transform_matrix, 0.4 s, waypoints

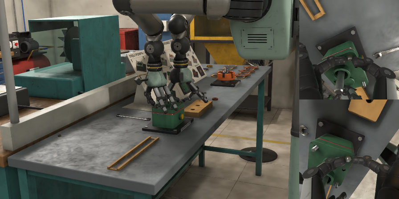R 395 -100 92, 1 0 -100, -91 -41 0, 12, tips 0 -16 129, 23 100 131, 0 13 130, -23 99 132. L 465 -1 93, 1 0 -100, 87 -49 1, 11, tips 0 16 129, 23 -96 135, 0 -13 130, -23 -101 131. Base. Camera -183 1358 511, 43 -87 -25, -90 -44 -4
right matrix: 0.415 -0.910 0.006 0.395 -0.910 -0.415 -0.003 -0.100 0.005 -0.004 -1.000 0.092; gripper: 0.012; thumb: 0.000 -0.016 0.129; index: 0.023 0.100 0.131; middle: 0.000 0.013 0.130; ring: -0.023 0.099 0.132
left matrix: 0.486 0.874 0.008 0.465 0.874 -0.486 0.004 -0.001 0.007 0.005 -1.000 0.093; gripper: 0.011; thumb: 0.000 0.016 0.129; index: 0.023 -0.096 0.135; middle: 0.000 -0.013 0.130; ring: -0.023 -0.101 0.131
base: 0.000 0.000 0.000

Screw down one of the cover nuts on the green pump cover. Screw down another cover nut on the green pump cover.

right matrix: 0.502 -0.865 0.003 0.394 -0.865 -0.502 -0.006 -0.099 0.007 0.001 -1.000 0.093; gripper: 0.000; thumb: 0.000 -0.006 0.123; index: 0.023 0.097 0.133; middle: 0.000 -0.002 0.121; ring: -0.023 0.098 0.133
left matrix: 0.395 0.919 0.004 0.465 0.919 -0.395 -0.001 0.000 0.001 0.004 -1.000 0.092; gripper: 0.000; thumb: 0.000 0.008 0.125; index: 0.023 -0.099 0.132; middle: 0.000 -0.001 0.124; ring: -0.023 -0.098 0.133
